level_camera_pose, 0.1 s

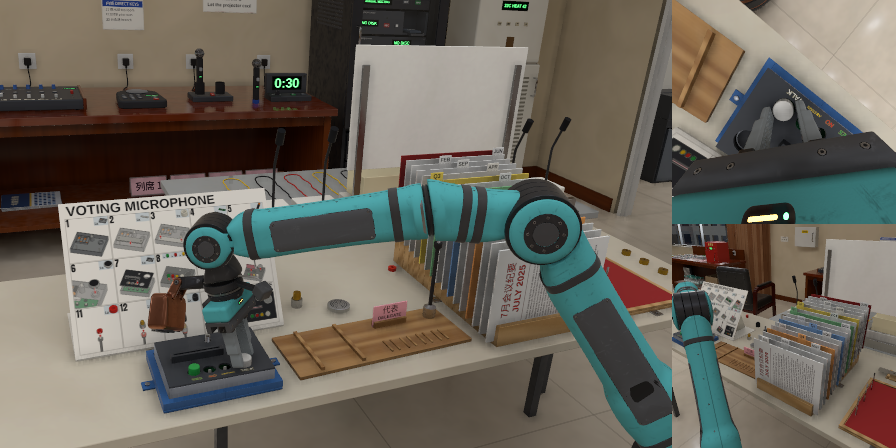R -127 676 1041, 25 97 -7, -28 0 -96, 33. Base. Camera 737, 2 37 93, 100 -7 0
R468669510525597493472500404033 B500500500

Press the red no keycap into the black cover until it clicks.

R468669510525597493472500404041
